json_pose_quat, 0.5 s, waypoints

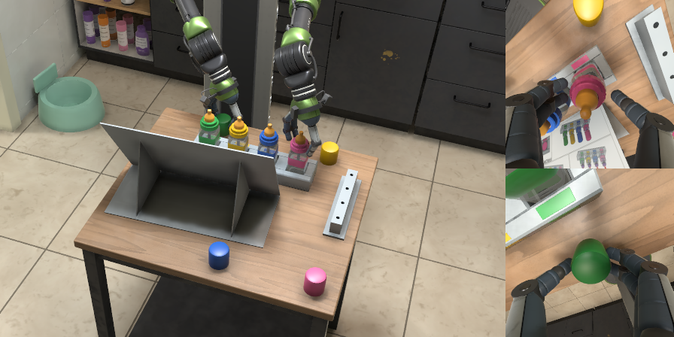R 418 5 38, 0 0 -100, -56 -83 0, 41, tips 0 -29 144, 12 30 147, -12 29 146. L 586 231 126, -2 -1 -100, 78 62 -2, 60, tips 0 39 145, 12 -38 146, -12 -38 147. Base. Camera 1981 179 1299, -74 -4 -68, -9 99 4
{"right": {"position": [0.418, 0.005, 0.038], "rotation": [0.001, 0.956, -0.292, 0.000], "gripper": 0.041, "thumb": [0.000, -0.029, 0.144], "index": [0.012, 0.030, 0.147], "middle": [-0.012, 0.029, 0.146]}, "left": {"position": [0.586, 0.231, 0.126], "rotation": [0.006, -0.436, -0.900, 0.010], "gripper": 0.060, "thumb": [0.000, 0.039, 0.145], "index": [0.012, -0.038, 0.146], "middle": [-0.012, -0.038, 0.147]}, "base": [0.000, 0.000, 0.000]}

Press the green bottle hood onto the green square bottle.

{"right": {"position": [0.434, 0.002, 0.157], "rotation": [0.005, 0.954, -0.300, -0.002], "gripper": 0.026, "thumb": [0.000, -0.006, 0.136], "index": [0.012, 0.010, 0.141], "middle": [-0.012, 0.010, 0.141]}, "left": {"position": [0.584, 0.230, 0.199], "rotation": [-0.001, -0.437, -0.899, 0.000]}}
